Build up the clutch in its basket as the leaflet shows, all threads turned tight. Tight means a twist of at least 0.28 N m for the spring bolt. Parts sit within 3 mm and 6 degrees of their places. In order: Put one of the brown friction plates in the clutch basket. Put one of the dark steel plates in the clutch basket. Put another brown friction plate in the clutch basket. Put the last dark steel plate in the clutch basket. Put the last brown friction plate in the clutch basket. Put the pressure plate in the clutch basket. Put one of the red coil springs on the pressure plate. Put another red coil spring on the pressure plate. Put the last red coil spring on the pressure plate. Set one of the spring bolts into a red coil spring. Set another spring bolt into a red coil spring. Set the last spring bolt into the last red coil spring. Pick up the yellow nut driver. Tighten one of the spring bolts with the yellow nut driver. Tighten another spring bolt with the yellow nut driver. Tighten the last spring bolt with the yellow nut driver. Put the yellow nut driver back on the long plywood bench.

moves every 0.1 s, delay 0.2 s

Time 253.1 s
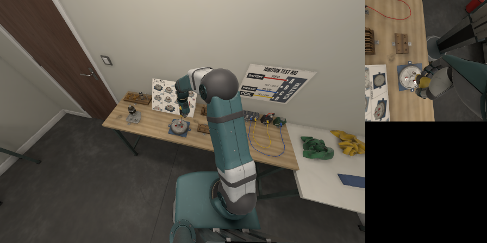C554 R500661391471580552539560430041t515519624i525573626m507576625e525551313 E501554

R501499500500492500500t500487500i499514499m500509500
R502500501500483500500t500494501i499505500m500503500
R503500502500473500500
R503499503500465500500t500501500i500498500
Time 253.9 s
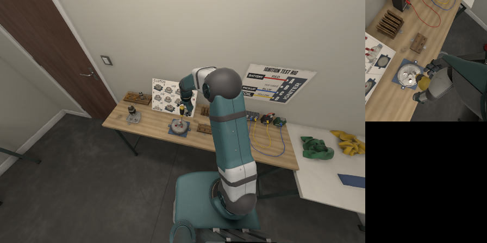C554 R500661391443580519576560474066t515506624i524587625m507588626e528552315 E501554

R500500506501447500500
R498500505500446500500
R496500505500445500500
R496500504500445500500
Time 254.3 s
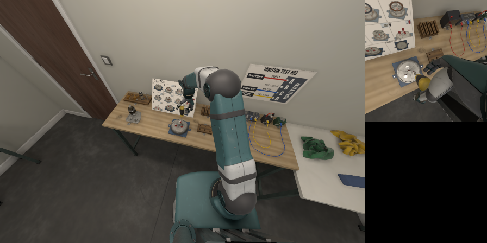C554 R500661392446580473571560536067t515506624i524587625m507588626e529556319 E501554

R495500504500444500500
R494500503500443500500
R494500501500443500500
R494500499500443500500
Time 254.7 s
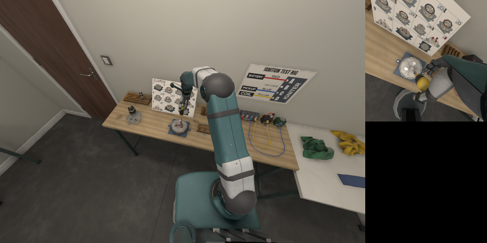C554 R500661393484580442521560577067t515506624i524587625m507588626e526561323 E501554

R494500498500442500500
R494500497500441500500
R495499496500441500500
R496500495500442500500
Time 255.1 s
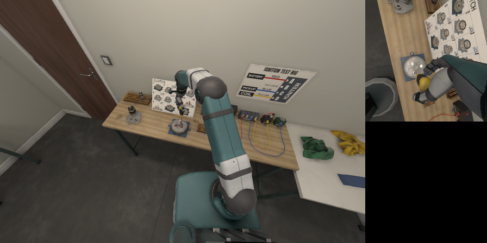C554 R499661392534580450455560566067t515506624i524587625m507588626e523565325 E501554

R498500495500447500500
R499500495500455500500
R499499496500465500500
R500500497500475500500
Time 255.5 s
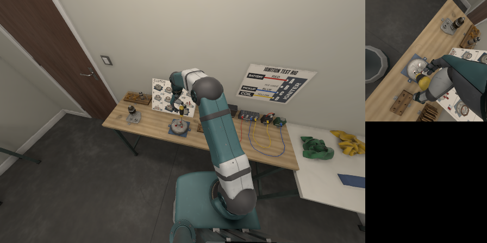C554 R499661392559580489422560515067t515506624i524587625m507588626e520563322 E501554

R501500499500487500500
hold
hold
R500500500
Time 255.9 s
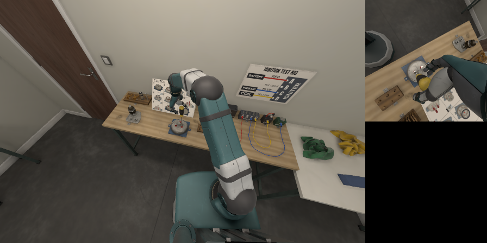C554 R499661392560580503420560496067t515506624i524587625m507588626e519562321 E501554

hold
Rt500506500i500494500m500495500
hold
Rt500505500i500494500m500495500
R500500500500501500500t500504500i500494500m500495500
Rt500504500m500495500
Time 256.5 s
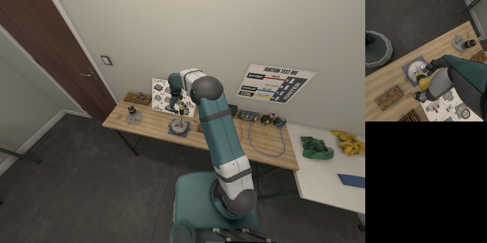C554 R499661392560580503420560497057t515511624i524582625m507584626e519562321 E501554

Rt500504500i500495500m500495499
R500500500500501500500t500504500i500495500m500494499
Rt500504500i500495500m500495500
Rt500504500i500496500m500496500
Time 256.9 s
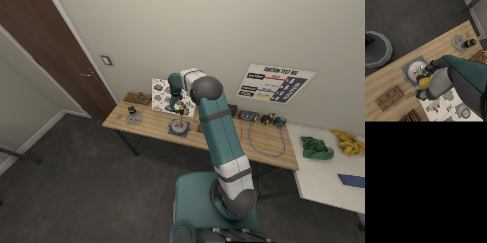C554 R499661391560580502420560498046t515515624i524576625m507577625e519562321 E501554

Rt500499500i500496500m500501500
R501500500500501500500t500505500i499498500m500497500
Rt501519497i498492499m499491498
R500500500500502500500t502532491i498486496m499485495
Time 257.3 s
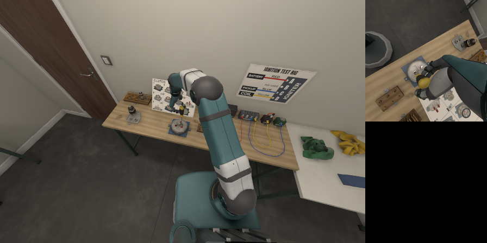C554 R499661392560580501420560499043t515516624i524572625m507575625e520562321 E501554

R500500501500508500500t503534489i498484496m499482494
R501501502500516500500t502529491m500480494
R503501503499526500500t502529491i498482495m500477493
R504501504499535500500m500477492
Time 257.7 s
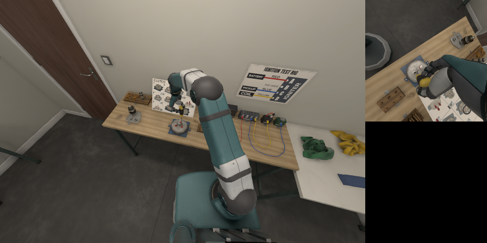C554 R498661392560580495420560509035t515524623i524571625m506577625e520562322 E501554

R505501504499543500500t505530490i497484495m499479493
R506501504499549500500t508530490i497486496
R507501504499551500500
R508501503499552500500
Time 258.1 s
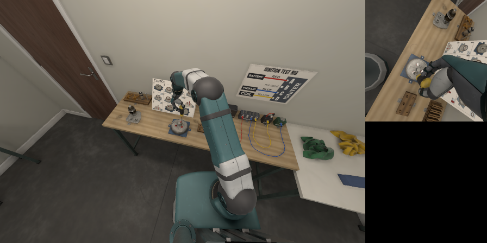C554 R498661392546581462439559552033t509525623i525568625m507577625e522564324 E501554

R508501502498552500500
R508501501498552500500t511528491m499478493
R508501499498551500500
R508501498497550500500
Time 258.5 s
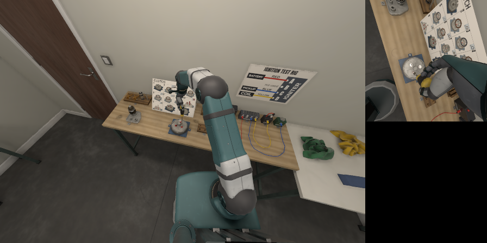C554 R499661393507581442490558581031t509526622i525567625m507577625e525563324 E501554

R507501497497546500500t513528491
R506501496497540500500
R505501496497531500500
R504501496497523500500
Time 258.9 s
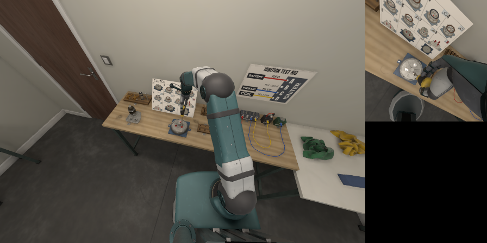C554 R500661393469581450540559570030t509526622i525566625m508577625e528559321 E501554

R503501497497513499500t515528491m497477493
hold
hold
Rt517528491
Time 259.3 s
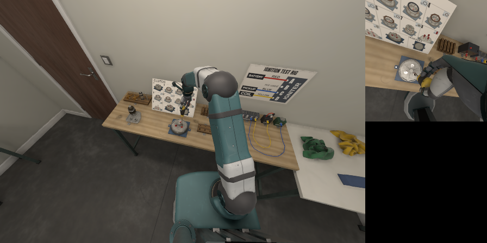C554 R500661393459581458553559561030t508527622i525566625m508577625e529557320 E501554

hold
hold
hold
R502502497496506499500t517528490
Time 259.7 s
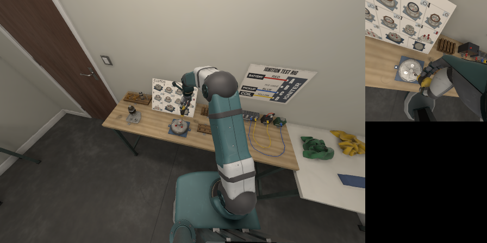C554 R500661393459581458553559561030t509527622i525566625m508577625e529557320 E501554

R502502496496510499500
R502502496497509499500
R502502496497507499500
hold
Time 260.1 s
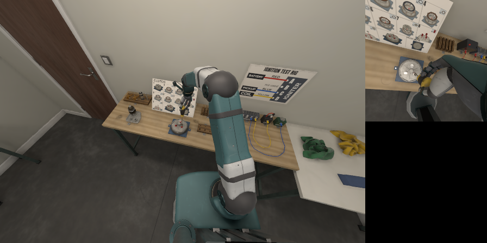C554 R500661393456581461557559557030t510527623i525566625m508577625e529557320 E501554

R501502497496503499500t517528489i496487495
hold
hold
hold
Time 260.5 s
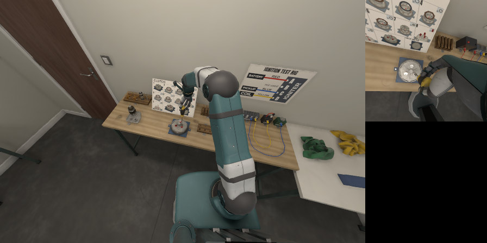C554 R500661393455581462559559556030t512527623i525566625m507577625e529557319 E501554

R499502496496501499500
R497502496
R497502496
hold
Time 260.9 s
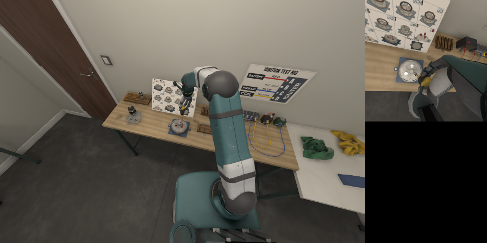C554 R499661393455581462558559556030t513527623i525567625m507577625e528557319 E501554

hold
hold
R500500499500500500500
hold
Rt514527490
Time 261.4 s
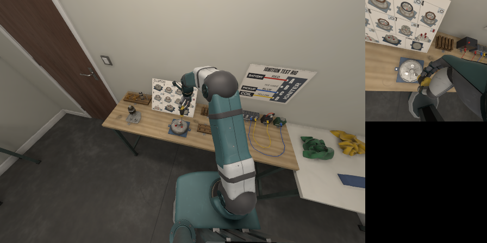C554 R499661393455581463558558557030t514527623i525567625m507577625e528556319 E501554

hold
hold
R500500499500500500500
hold
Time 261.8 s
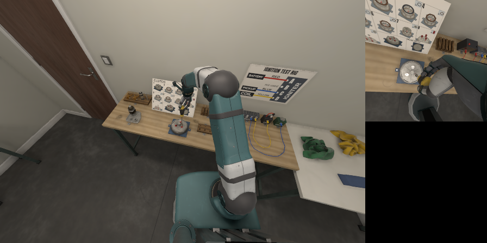C554 R499661393455582464557558558030t515527623i525567625m506577625e528556319 E501554

Rt511526490
hold
hold
R500501498492500498500t507516495i498492497m499486496
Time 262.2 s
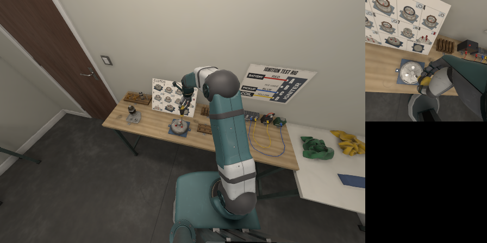C554 R499661393455582465556557560030t516527623i524567625m506577625e529555319 E501554

R499502496491496498500t501503500i500499500m500497500
R498502497495492498500t501499500i500502500m500501500
R499501497497491499500t501498500i500504500m500504500
R499501499498491499500t501492500i500511500m500508500
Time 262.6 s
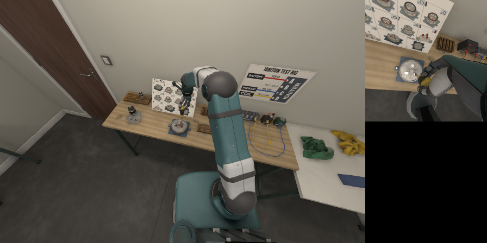C554 R499661392459580458554559560033t515525623i525567625m506577625e528558320 E501554

R499501501499492500500t501480501i501521500m500517500
R499501501500495500500t500483501i499519500m500512500
R500500500500496500500t500490501i499509500m500502500
R500499500500491500500i499501500m500495500
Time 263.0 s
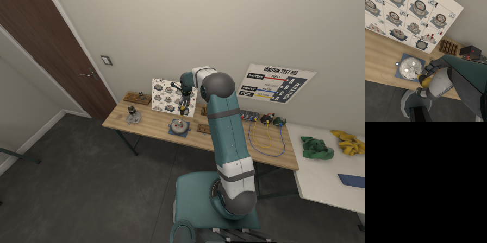C554 R499661392465580451547560565060t516512624i526584625m506590625e527559321 E501554

R500499501500484500500i499498500
R500499502500474500500
R499499502500467500500
R498500501500464500500
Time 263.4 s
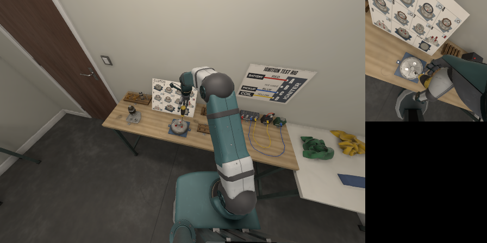C554 R499661392474580446534560573067t516506625i524588625m506588625e527561323 E501554

R498500500500464500500
R498499500500470500500
R498500500500478500500
R499500500500488500500
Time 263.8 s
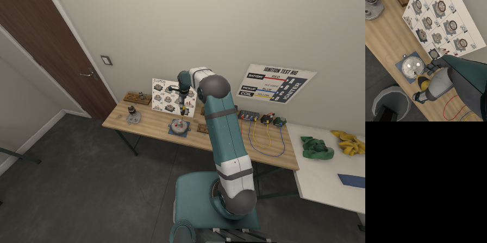C554 R499661392505580440493560580067t516506625i524587625m506588625e525563324 E501554

R500500500
hold
hold
hold
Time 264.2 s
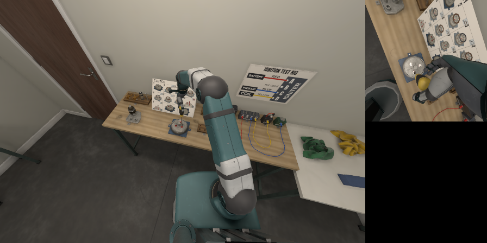C554 R499661392514580442481560578067t516506625i524587625m506588625e524564324 E501554

hold
hold
hold
hold
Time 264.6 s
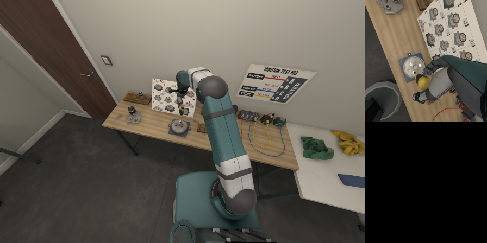C554 R499661393514580442481560578067t516506625i524587625m506588625e524564324 E501554

hold
hold
Ri500498500m500499500
Rt499504500i500494500m500495500
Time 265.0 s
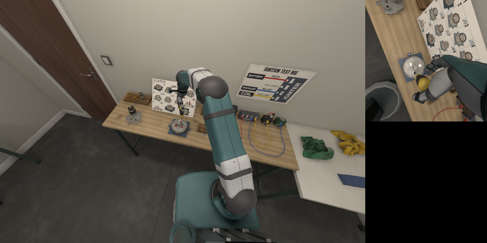C554 R499661393514580442481560578067t516506625i524587625m506588625e524564324 E501554

hold
R500500500500501500500t500504500i500494501m500495500
Rt500504500i500495501m500495500
Rt500504500i500495500m500495500
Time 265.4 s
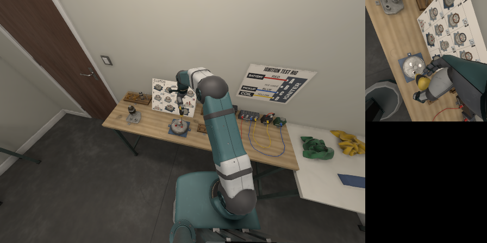C554 R499661393514580442481560578059t515509625i524582625m506583625e524564325 E501554

R500500500500501500500t500504500i500495500m500495500
Rt500504500i500494500m500495500
Rt500504500i500494500m501495500
R501500500500501500500t500504500i500494500m501495500
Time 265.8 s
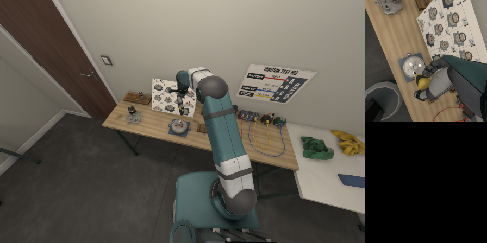C554 R499661393513580441483560578048t515514625i524575626m506577625e524564325 E501554

Rt500505500i500494500m500495500
Rt500501500i500499500m500499500
R500500499500502500500t501513498i499494498m499494498
R501500499500507500500t502527493i499487496m499488495
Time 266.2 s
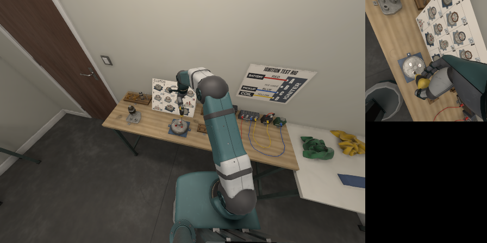C554 R499661393512580441483560578040t515516625i524570626m507573626e525564324 E501554

R502500500500512500500t503535489i498482494m499482493
R502501499499514500500t503531491m500481493
R502501498498514500500i497481494m500478492
R502501498498509499500i497481494
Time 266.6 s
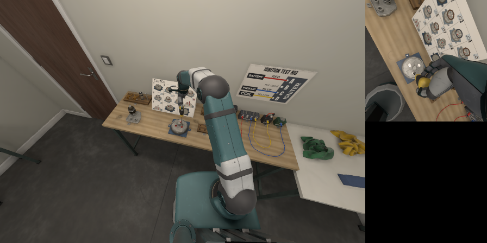C554 R499661393505581442493559581032t514524623i524569625m506574626e525562324 E501554

hold
R501501497497501499500
Rt508527492
hold
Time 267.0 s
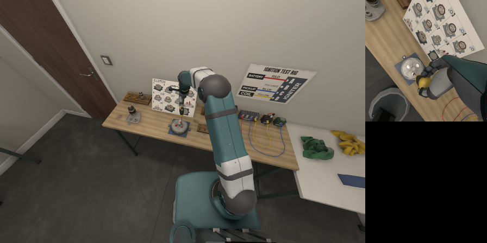C554 R499661393498582442501558582032t512524623i524568625m507574626e526562323 E501554

hold
R503501497497514499500
R504501497496526499500
R504501497496524499500t510527492m498477491
R503502497496517499500t514527492m497476491
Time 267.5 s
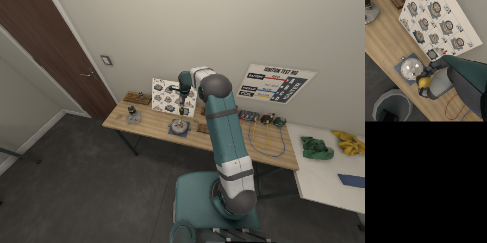C554 R499661393487582444515558580032t509525622i525568625m508575626e527561323 E501554

R503502497496510499500
Rt518528492
hold
Rt519528491i496482494
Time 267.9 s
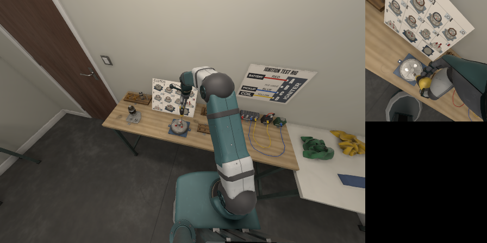C554 R500661393479582447526557578031t507525622i525567625m509575625e527560322 E501554

hold
Rt520528491m497476491
R501500500500500500500
Rt521528491
Rt507528491i496484494m497481493
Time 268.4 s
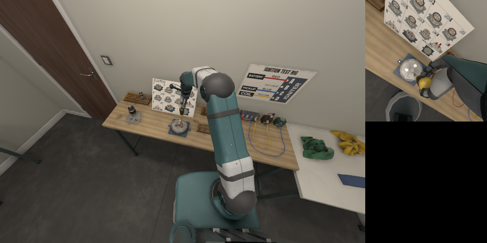C554 R500661393479582447526557578031t509525622i525567625m509574625e528559321 E501554

hold
hold
hold
hold
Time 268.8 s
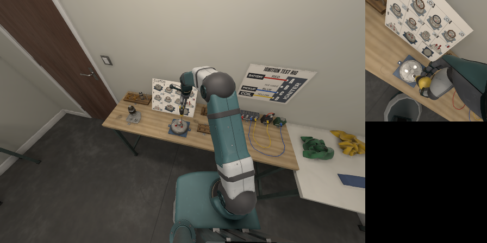C554 R500660394479583449525555579029t507526622i525566625m507574625e528559321 E501554

R500500500500500500500
hold
hold
hold
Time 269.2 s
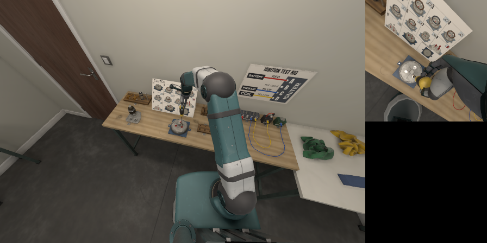C554 R499660394479584450524554580028t507527622i524566625m506573625e528558321 E501554

R501500499496500499500t510525493
R500501497492495498500t505512497i499493498m500491497
R500502496492488497500t500499500i500501500m500500501
R499503496495483498500t500498500i500502500m500502500
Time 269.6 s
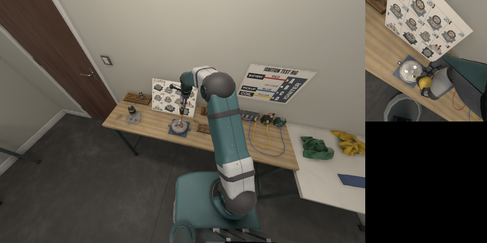C554 R499660394481582446522557579029t507526622i525567625m506574625e527560322 E501554

R498502497497481499500t500497500i499504500m500504500
R498502498498483499500t502490501i500514500m500511500
R498501500499487500500t506482502i500522500m500517500
R499500500499491500500t508483502i499517500m500509500
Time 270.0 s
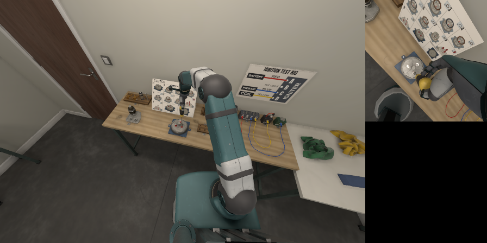C554 R500661392497580440503560580042t507520622i525574625m506579626e526562324 E501554

R500499500499494500500t505492501i499506500m500502500
R500497500500495500500t503499500i499499500
R499495500500496500500
R499492500500495500500
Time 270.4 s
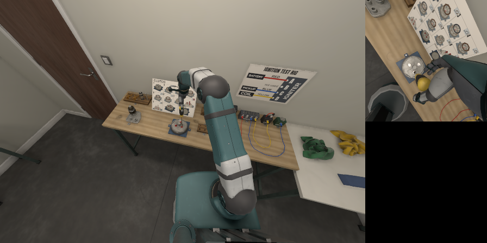C554 R499660392504580440494560580068t514505624i524589625m506588626e525563324 E501554

R499488500500493500500
R499485500500491500500
R499483499500490500500
R499483500500489500500
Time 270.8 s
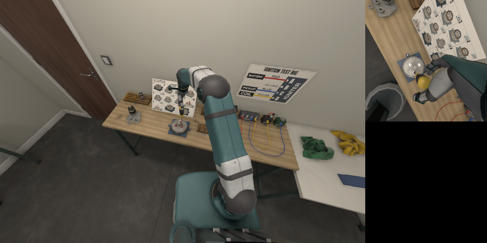C554 R499656392510580441486560579067t515506624i524588625m506588626e525562323 E501554

R499484500500489500500
R499485500500490500500
R499487499500490500500
R499490499500490500500
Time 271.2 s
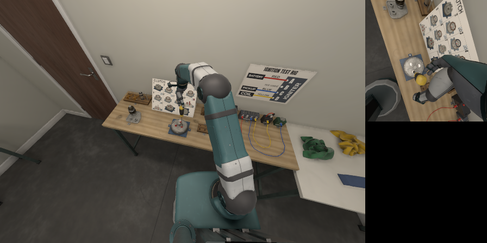C554 R499649392519580443474560576067t515506624i524588625m506588626e525560321 E501554

R500493500500492500500
R500497500500494500500
R500500500500496500500
R500500499499498500500
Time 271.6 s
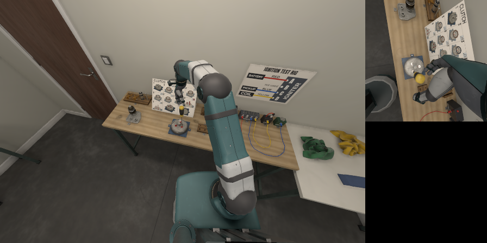C554 R499646392526580446465560572067t515506624i524588625m506588626e525559321 E501554

R500500500
R500500500500500500500
hold
hold
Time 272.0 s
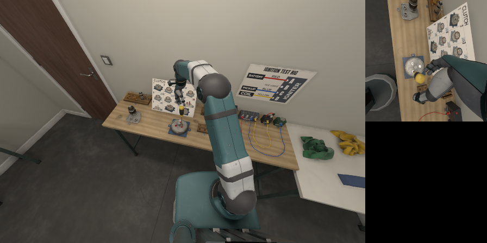C554 R499646392528580446464560571067t515506624i524588625m506588626e524559321 E501554

hold
Rt500498501i499502501m500494498
Rt500493501i497508501m499477490
Rt500487500i494514499m499464472
Rt501485499i494514498m500466460
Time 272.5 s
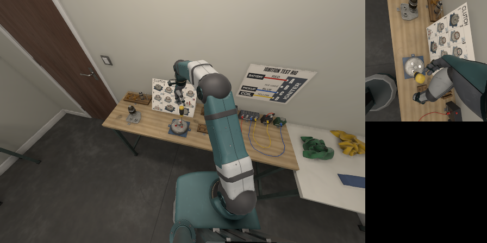C554 R499646392527580447464560571067t515505625i523590626m506583624e524559321 E501554

Rt500489498i495509498m501481463
hold
hold
Rm500500497
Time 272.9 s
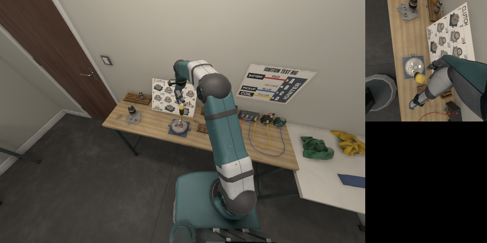C554 R499646392527580447464560571072t515489623i516606624m506544580e524559321 E501554

Rt500505501i499495501m500500498
R499500499503498501500t500512501i500488501
R498500498506497502500t500514501i500487501
R499500497510496503500t500513500i500491499
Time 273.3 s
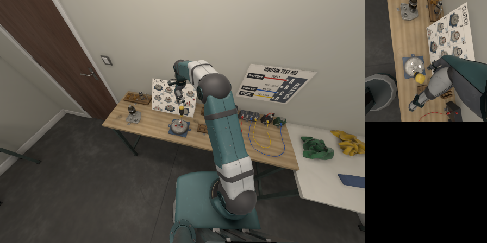C554 R499646392527580447463560571067t515491624i515601625m506544575e525558320 E501554

R500500497514495504500t500512500i500490500
R501503496518493505500t500505500i500496500
R501507495520492505500t501515499i501484499m500500498
R500512495521493505500t500504500i500496500m500499500
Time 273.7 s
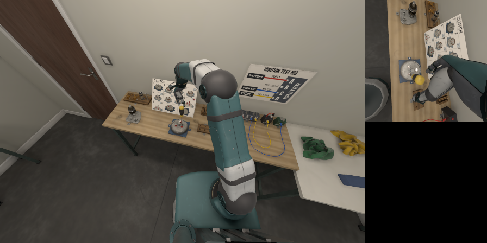C554 R499647392526589464455545578042t515508624i515586626m506544574e527550312 E501554

R500515496521493504500t500512499i500489499m500500499
R500516497520493504500t499497500i499504500m500500501
R500516497518495503500
R501515498514496502500
